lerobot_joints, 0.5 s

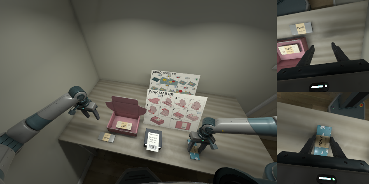R joints 55 71 -109 117 -114 57 -114, 278 -408 17, -25 6 -97, 24 97 0, 57. L joints 39 45 -51 108 58 -98 32, 533 293 131, 0 0 -100, 28 96 0, 70. Torso joints 882. Base. Camera 134 -8 807, 68 -6 -73, -9 -100 0
{"right_j1.pos": 54.6, "right_j2.pos": 71.1, "right_j3.pos": -108.7, "right_j4.pos": 116.7, "right_j5.pos": -113.9, "right_j6.pos": 57.2, "right_j7.pos": -114.1, "right_grip.pos": 45, "left_j1.pos": 38.7, "left_j2.pos": 45.3, "left_j3.pos": -50.6, "left_j4.pos": 108.2, "left_j5.pos": 57.5, "left_j6.pos": -98.0, "left_j7.pos": 31.9, "left_grip.pos": 55, "t1.pos": 881.9, "forward.pos": 0.0, "left.pos": 0.0, "turn_left.pos": 0.0}

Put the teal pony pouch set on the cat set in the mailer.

{"right_j1.pos": 58.8, "right_j2.pos": 74.1, "right_j3.pos": -105.2, "right_j4.pos": 125.1, "right_j5.pos": -110.6, "right_j6.pos": 63.9, "right_j7.pos": -107.6, "right_grip.pos": 42, "left_j1.pos": 38.7, "left_j2.pos": 45.3, "left_j3.pos": -50.6, "left_j4.pos": 108.1, "left_j5.pos": 57.5, "left_j6.pos": -98.0, "left_j7.pos": 31.9, "left_grip.pos": 55, "t1.pos": 881.9, "forward.pos": -0.1, "left.pos": 0.0, "turn_left.pos": 0.0}
